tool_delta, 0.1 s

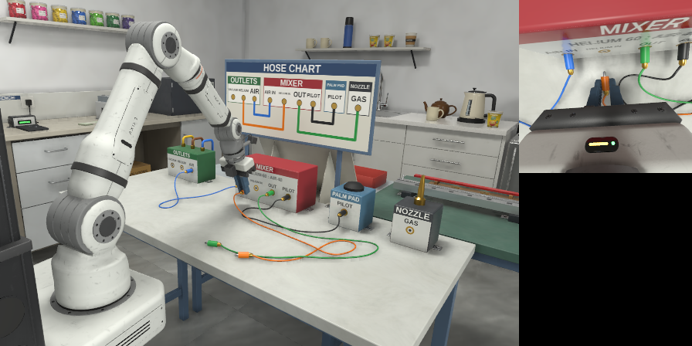R -43 391 1206, 22 94 26, 78 0 -63, 14. Base. Camera 450, 1 27 96, 100 -2 0

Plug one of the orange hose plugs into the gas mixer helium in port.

R518502507501500501486 B500500500
